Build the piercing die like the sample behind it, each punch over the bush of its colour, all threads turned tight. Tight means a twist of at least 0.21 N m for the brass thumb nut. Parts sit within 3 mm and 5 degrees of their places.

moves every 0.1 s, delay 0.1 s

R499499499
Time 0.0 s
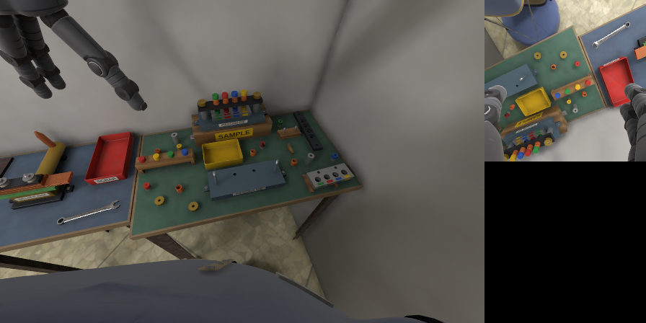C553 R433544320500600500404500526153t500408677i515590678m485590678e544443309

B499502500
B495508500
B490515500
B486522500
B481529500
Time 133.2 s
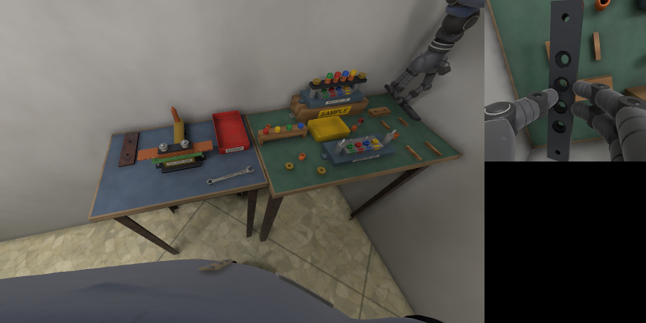C554 R665613416501600496400502505018t500479677i515519677m485519676e648506313

R465480468501524500500e521491472
R463482467501525500500e514484474
R462483466500526500500e512486475
R462484465501527500500e511487477
R463486465501527500500e509486477
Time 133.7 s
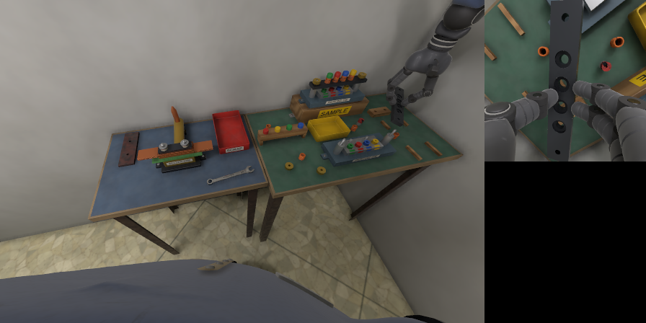C554 R646604398502600498414503551018t500479677i515519677m485519676e659497295

R463488465501527501500e510493479
R462489466500527501500e510498482
R462490466500526501500e505489483
R462491465501524500500e504488483
R461492464501522500500e506497485
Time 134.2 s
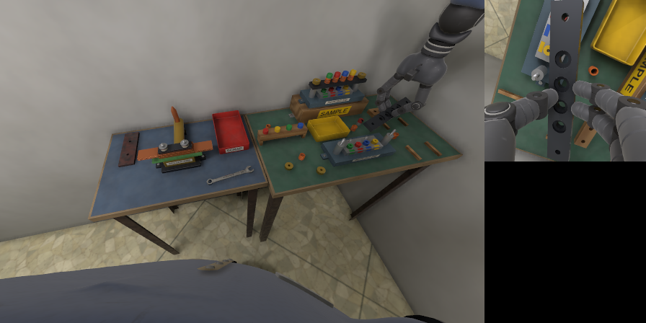C553 R626600379502600500449501586018t500479677i515519677m485519676e664490282

R463495466500519501500e507503489
R467499470500515501500e506504492
R475502477500510501500e504504496
R484506486500506501500t500537479i500474489m500479492e503506500
R491505494e502506502
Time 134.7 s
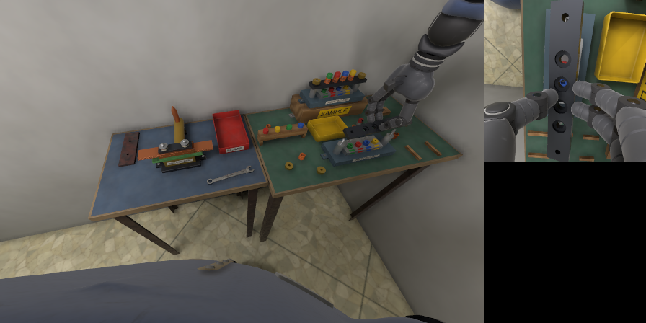C553 R610600364502600502476499597018t500479677i515519677m485519676e668489275

Re501504502
hold
hold
hold
R499497500497500500500
R498498501495501499500
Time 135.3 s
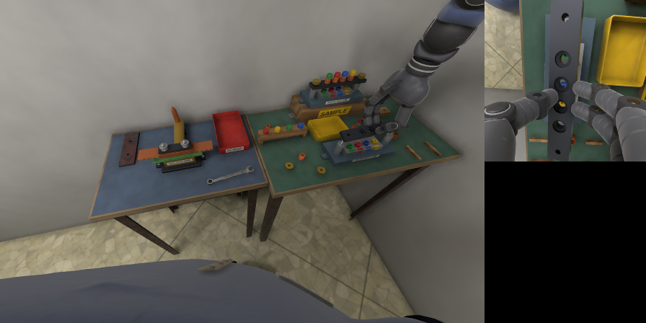C553 R609602363501600501477499597018t500479677i515519677m485520676e668491275

R497499502493501498500e482488520
R497499503490500498500e474480524
R497499503489500498500e471483529
R497500503488501498500e470485530
R498499503490501498500e472486527
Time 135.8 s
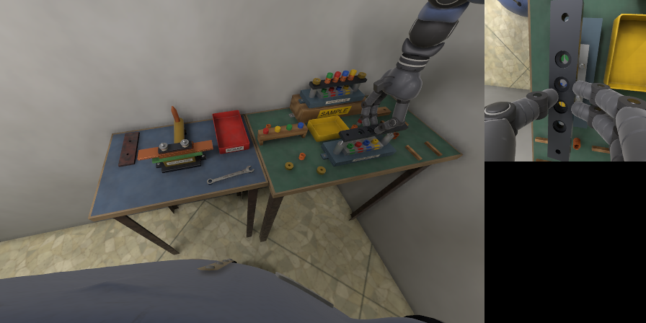C553 R608603364503599486478515596018t500479677i515519677m485520676e658483286

R498498502493500499500e478490520
R499497500496500499500
hold
hold
hold
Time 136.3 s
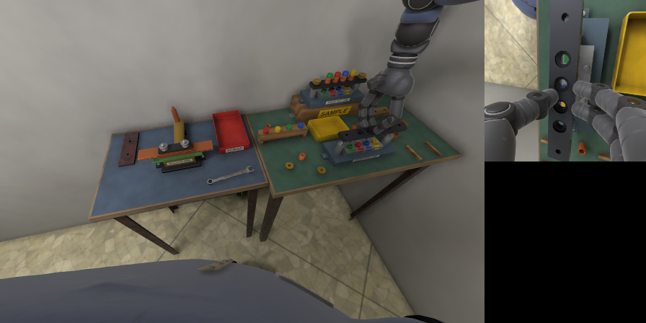C554 R608605365504596474479526594018t500479677i515519677m485520676e649479295

R498496500
hold
R498496500
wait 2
R499497500
R499499500500500499500
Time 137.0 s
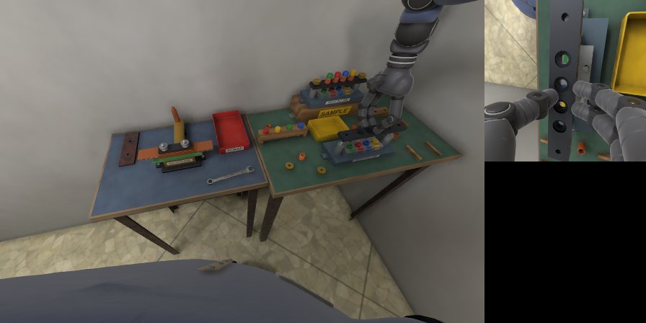C553 R608605365505596474479526594018t500479677i515519677m485520676e648479295

R499500499
R499500499
R499501499
R498501499
hold
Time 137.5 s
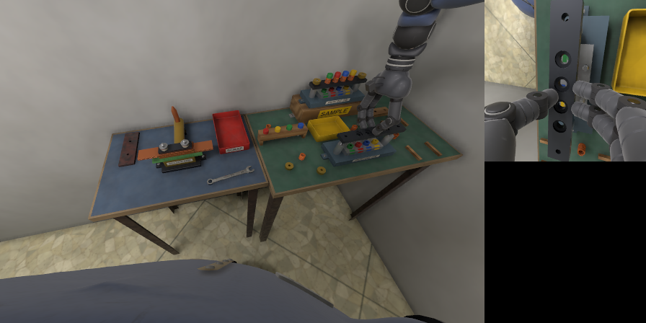C553 R608606365505596474480526594018t500479677i515519677m485520676e649480296

R498498500
hold
hold
R499495499
R499493499e497497501
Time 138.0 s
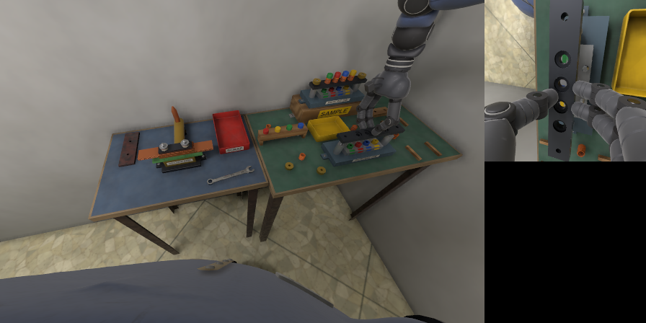C553 R608607365505596474480527594018t500479677i515519677m485520676e649480296

R499491499e496496501
R498490500
R498492500
hold
hold
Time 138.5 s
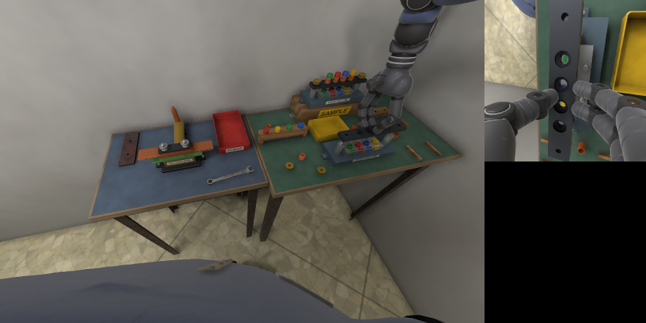C553 R608605365505596474480526594018t500479677i515519677m485520676e648478295

hold
hold
R499495499
R500495499
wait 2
Rt500537478i500475490
hold
R498497499499500499500
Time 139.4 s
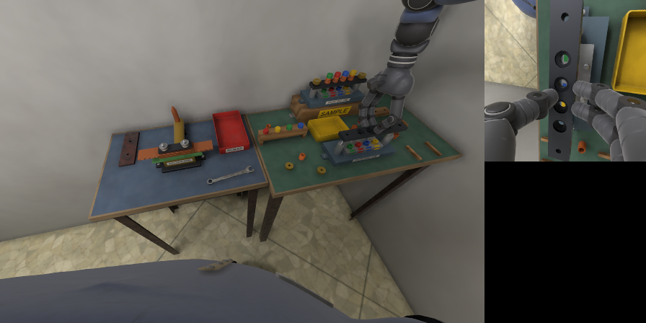C553 R608604365505596474480526594018t500479677i515519677m485520676e648478295

R498498499
R498499500500500499500
R499500500
R499500499
R499499499
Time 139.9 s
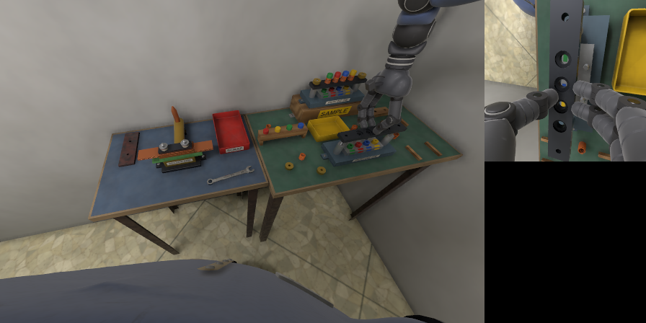C553 R608606365506596474480527594018t500479677i515520677m485520677e647479296

R498498500
hold
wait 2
R498497499
R498497498
hold
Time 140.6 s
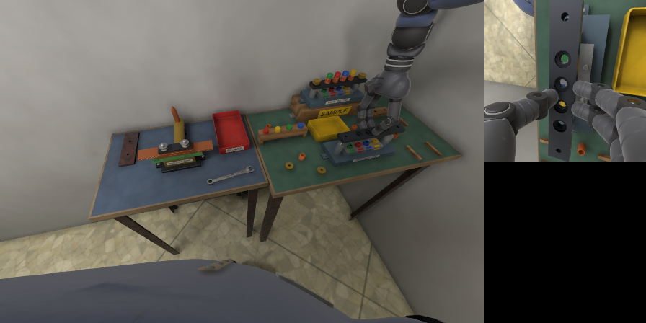C553 R608607365506596474480527594018t500479677i515520677m485520677e648479296

R500497499
hold
hold
R499497500
R499497501
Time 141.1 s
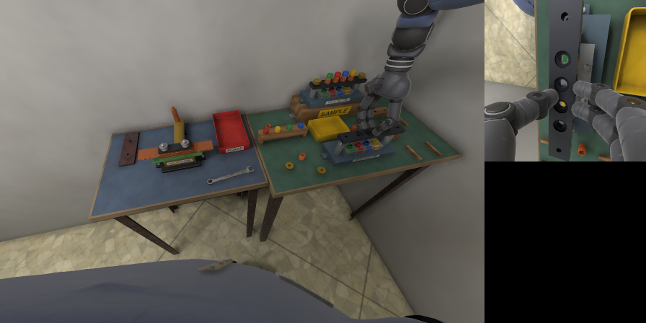C553 R608607365506596474480527594018t500479677i515520677m485520677e648480296

hold
R498496499
hold
R498497499
hold
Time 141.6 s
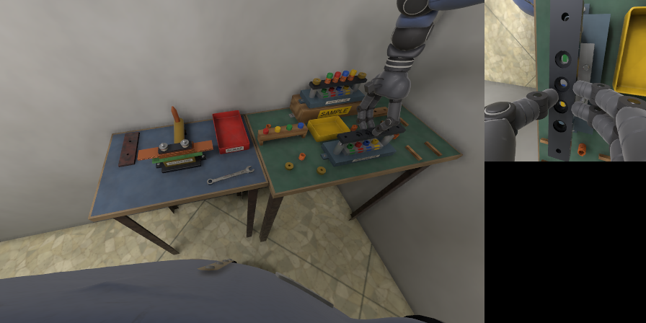C553 R608607365506596474480527594018t500479677i515520677m485520677e648480296

hold
hold
R498500499500500499500
R498504499
R498507499500500499500
R498509499e500506506
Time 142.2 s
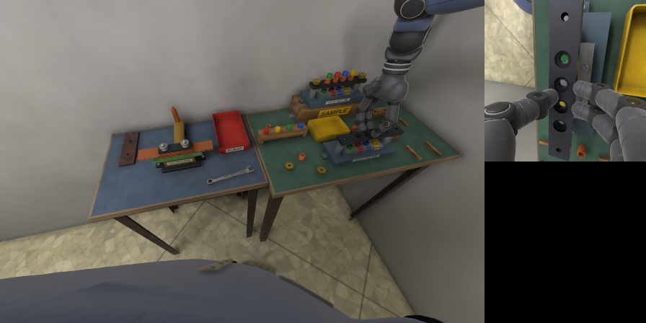C553 R608609365507596474480527594018t500479677i515520677m485520677e648481297

R498506499e500505505
R498507499e501507504
Rt500536481i500473489m500477491e502507503
R498507498
hold
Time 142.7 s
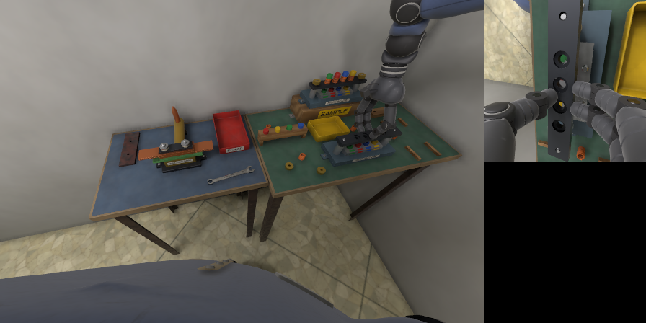C553 R609611366508596474480527594018t500478677i515518676m485518676e648482299

hold
R499503498
R499500498
R499498498
R499497499
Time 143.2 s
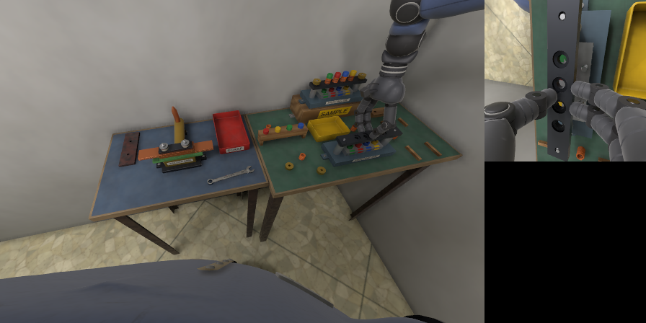C553 R609611366508596474480527594017t500477677i515517676m485517675e647482299

R499497500498500499500
R498497501495500499500
R498496501496500499500
hold
hold
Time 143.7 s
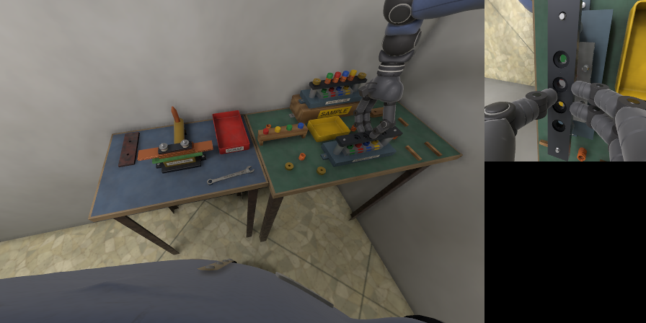C554 R608611365508595469480532593018t500478677i515517676m485518676e645482302

hold
R498497499500500499500
R498497499500500498500
R498498500e495500505
R498499500e496501505
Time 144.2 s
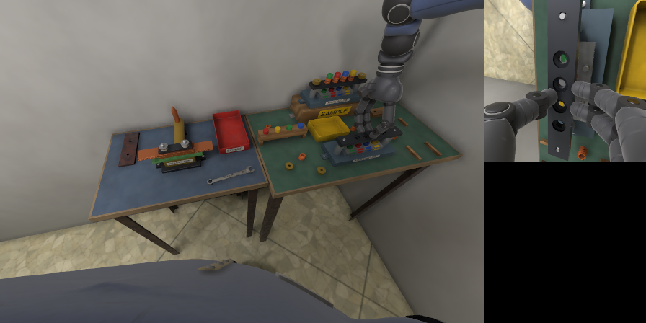C554 R608611365510595470481532593018t500478677i515518676m485518676e644481302

R499500499e498503504
R499501499e499504504
R499501499e499505504
R498500500e499504504
R498499500e499504504
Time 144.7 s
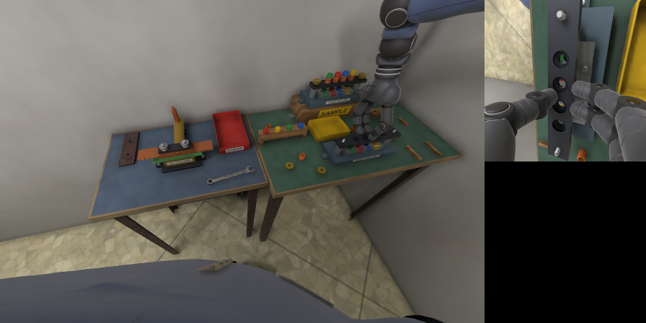C554 R608613365510595469481532593018t500478677i515518676m485518676e644482303

R498498499e499502503
R499497499
hold
hold
R499498499t500520492i500486495m500488496
Rt500501500i500499500m500499500
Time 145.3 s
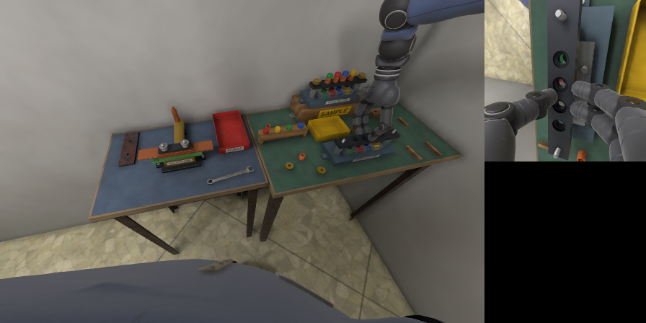C554 R608614365510595469481532593018t500478677i515518676m485518676e644482303

Rt500498500i500501500m500501500
Rt500497500i500503500m500503500
Rt500496500i500504500m500504500
Rt500492499i500508500m500509500
Ri500509501m500509501
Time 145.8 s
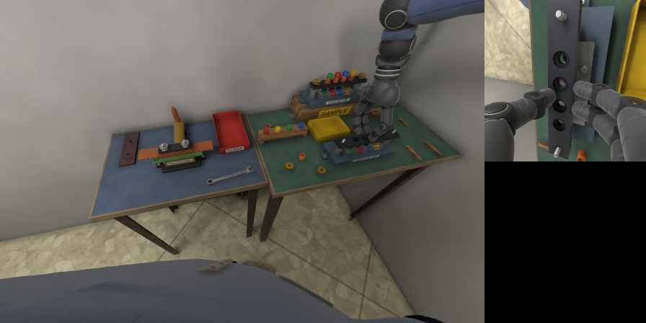C553 R608614366510595469481532593024t500475678i515521677m485521677e644482303

Rt500496499i500506501m500505501
Ri500503501m500502501
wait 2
Ri500501500
R498494499
R498488499501499500500
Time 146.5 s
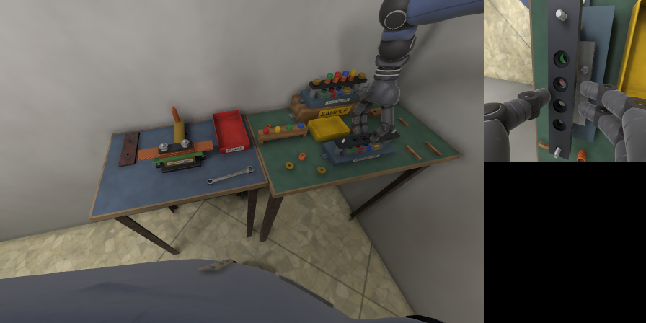C553 R608614365510595469481532593038t500469677i515529678m485529678e644482303

R496482497501492503500
R491478494500480507500
R485479491499471509500m500501500e496483490
R480484488499466510500e496484490
R479489487499464511500e499488490
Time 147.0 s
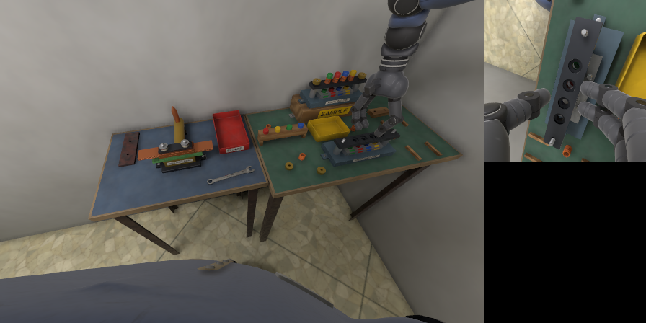C553 R605605363509596472454529584038t500469677i515530678m485529678e643476298

R481493487499463511500e501491490
R481495488500463511500e501493491
R481497488500463510500e501494492
R482497489500463510500e501494493
R482498489500463509500e503498494
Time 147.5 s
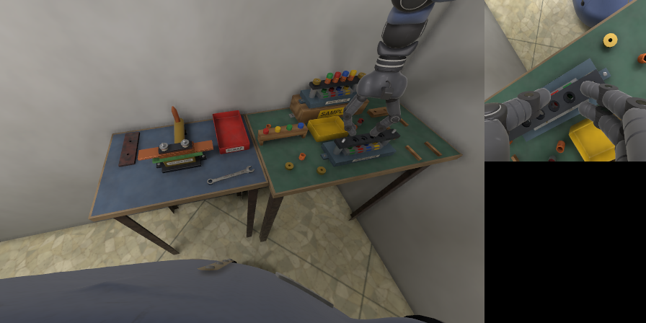C553 R595602357508597478406515531039t500469677i515530678m485530678e643469293

R483500489500463509500e512511497
R484501489500463508500e514513497
R485503489500463508500e507505497
R484503489501462508500e504502496
R483503490501462507500e512513499
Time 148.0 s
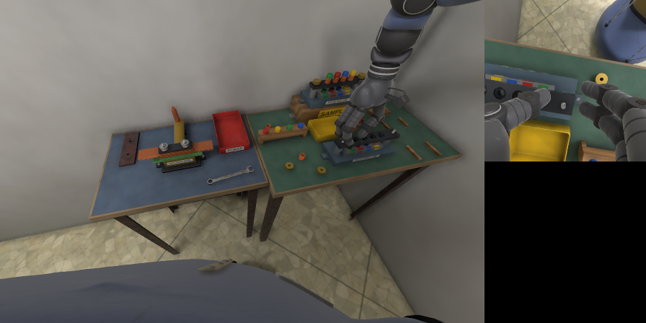C553 R586603351506598483408499460039t500469677i515530678m485530678e646470290

R484504490501462506500e512516501
R485506490501463506500e506508500
R485507490501462506500e503502499
R484508490501462505500e502502501
R485509490501462505500e507512503
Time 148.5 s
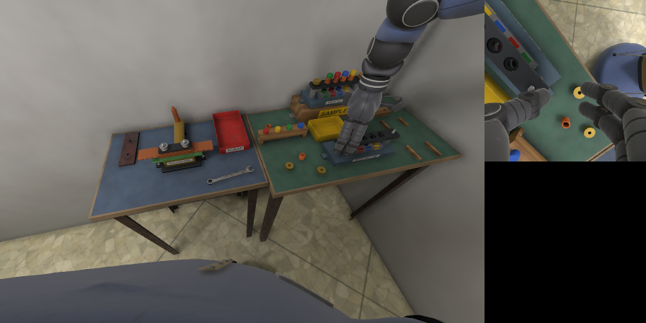C553 R578606346504599489460492409039t500469677i515530678m485530678e648473290

R486511491502462505500e513522505
R487514491502462504500e510519506
R487516491502462503500e504512507
R488518492502462503500e502510507
R490520493502463503500e503512507
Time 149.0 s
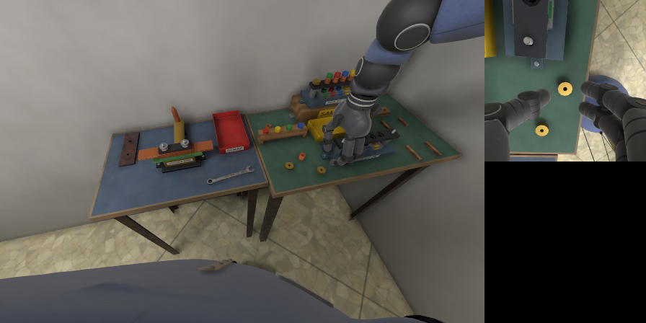C553 R570614342503600495532495406039t500469677i515530678m485530678e650480293

R493523495502467502500e503514508
R495521497502474501500
R497516498502483501500
R499510498501492501500
R499504498501498500500
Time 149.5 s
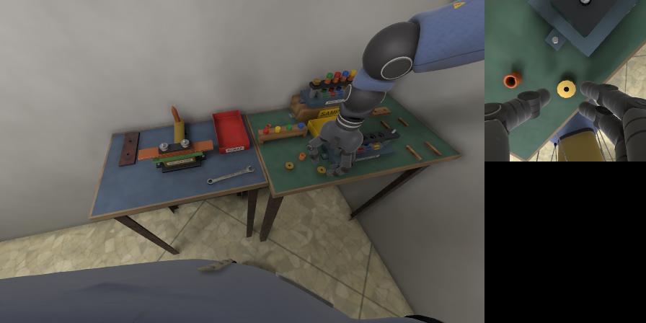C553 R567626340501600500578499437039t500469677i515530678m485530678e651485298

R499500499
R499498500500500500500
hold
hold
hold
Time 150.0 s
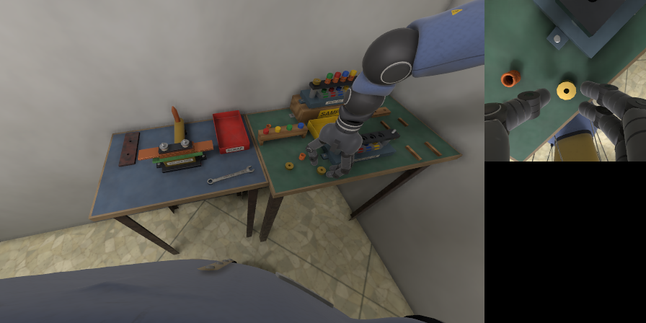C553 R567627339501600500579499439039t500469677i515530678m485530678e651486299

R499505500t500504500i500496500m500496500
R500511501t500505500i500495500
R500510501t500505500m500496500
R499506500t500505500i500495500m500496500e506514503
R499502499t500505500i500495500m500496500e507512501
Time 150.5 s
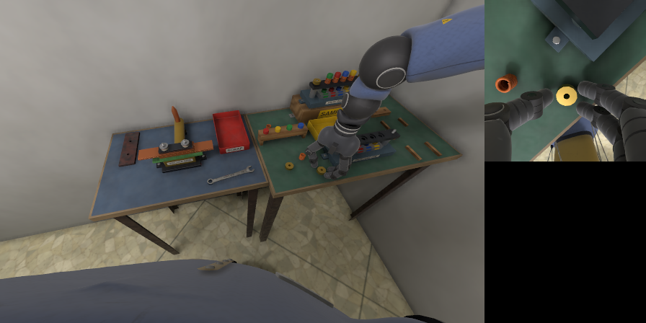C553 R568631340501600500579499438031t500473677i515526678m485526678e651489300

Rt500505500i500495500m500496500
Rt500505500i500495500m500496500
R498499499t500505500i500495500m500496500
Rt500499500i500501500m500499500
Rt500503499i500498499m500498499
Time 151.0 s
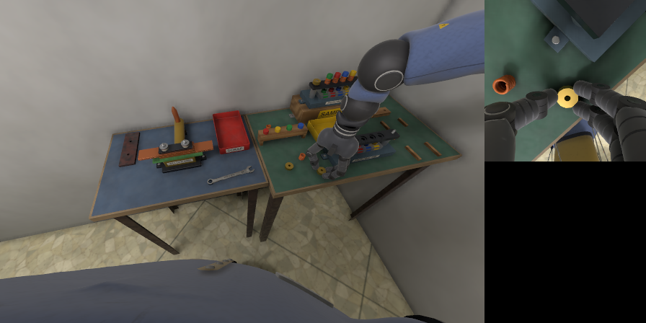C553 R568632340501600500579499438020t500479677i515520678m485522678e653492301

Rt500506497i500496498m500496498
Rt500508497i500495498
Rt500505498i500496499m500497499
R499497499i500496499
R499493499500499500500e505502495
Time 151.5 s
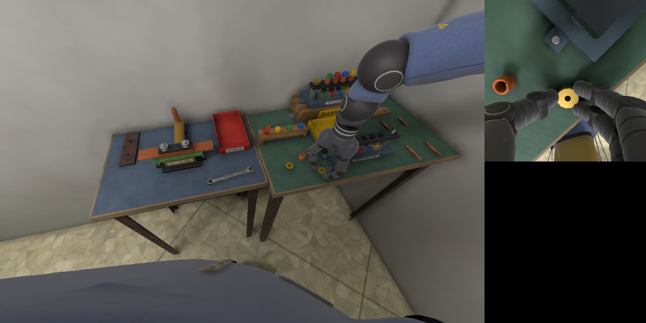C553 R568632340501600500579499438018t500480676i515520678m485521678e653492301

R499486500500497500500e507503493
R500476501500488500500e505496489
R501468502500478500500e503485484
R503465504500470500500e502481481
R507466507500466499500t500506498i500495498m500495499e503482481
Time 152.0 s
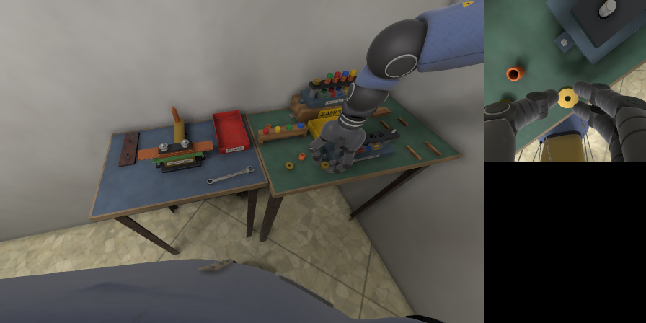C553 R568622340501600500589500454019t500480676i515520678m485521678e654488296

R510469511499464500500t500507498i500494498e503485482
R512473514499463500500e503488484
R516478518500463500500m500495498e503491487
R519482520500464500500e503494489
R521489521500467499500e503497493
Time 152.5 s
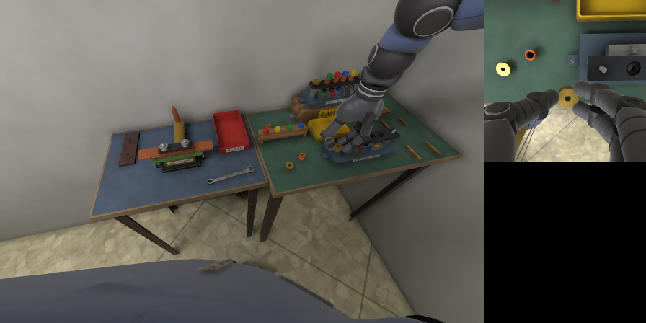C553 R575607348500600500598499521018t500480676i515520678m485521678e655479287

R521494521500473499500e502500497
R515499515500483499500e502502500
R507503508500491500500e502504501
R502503503e501504501
R500500500501500499500e501503501
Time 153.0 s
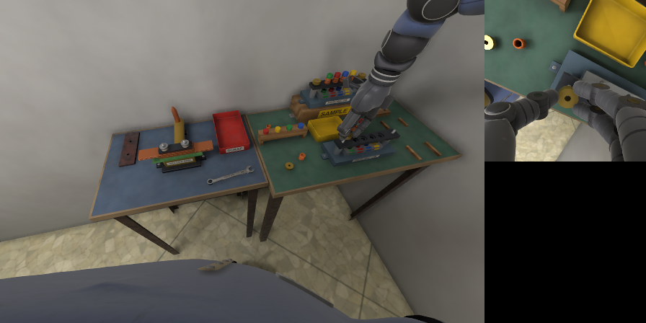C553 R584605357500600500580500560018t500480676i515519678m485521677e656479285

R498498499501500499500
hold
hold
hold
R499502500
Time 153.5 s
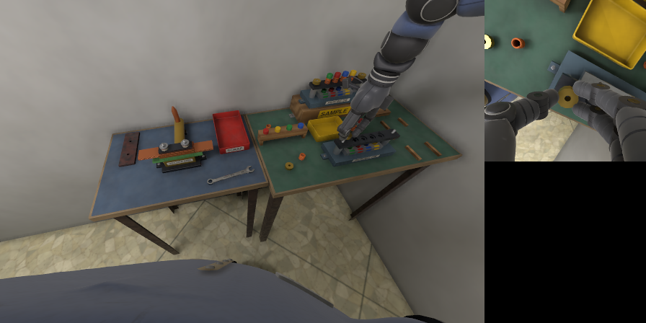C553 R584605357501600500580499560018t500480676i515519678m485521677e656479285

R498504500500500499500
R498504500
R498504499
R499504499
R499503499
